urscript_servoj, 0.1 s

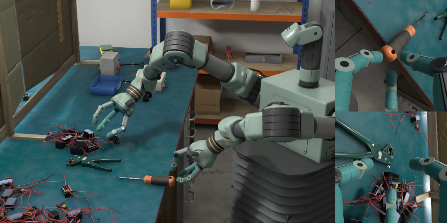R joints 126 5 121 118 95 90 82, 519 -487 113, 82 0 -57, 29 -87 41, 60, tips 0 -38 147, 33 19 146, -33 19 147. L joints 111 4 -113 122 -150 59 77, 433 -155 51, 45 -54 -71, 46 -55 70, 30, tips 0 23 146, 20 -11 146, -20 -11 147. Torso joints 152. Camera 1398 1081 949, -55 -74 -40, -80 60 0
servoj([2.2030, 0.0814, 2.1056, 2.0578, 1.6529, 1.5692, 1.4229]) # right
rq_move(148) # right
set_thumb([0.000, -0.038, 0.147]) # right
set_index([0.033, 0.019, 0.146]) # right
set_middle([-0.033, 0.019, 0.147]) # right
servoj([1.9454, 0.0669, -1.9673, 2.1272, -2.6264, 1.0310, 1.3448]) # left
rq_move(202) # left
set_thumb([0.000, 0.023, 0.146]) # left
set_index([0.020, -0.011, 0.146]) # left
set_middle([-0.020, -0.011, 0.147]) # left
set_torso([0.152])

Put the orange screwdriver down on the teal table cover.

rq_move(147) # right
set_thumb([0.000, -0.038, 0.146]) # right
servoj([1.9001, 0.0657, -1.9864, 2.1448, -2.7128, 1.0666, 1.3686]) # left
set_middle([-0.020, -0.011, 0.146]) # left
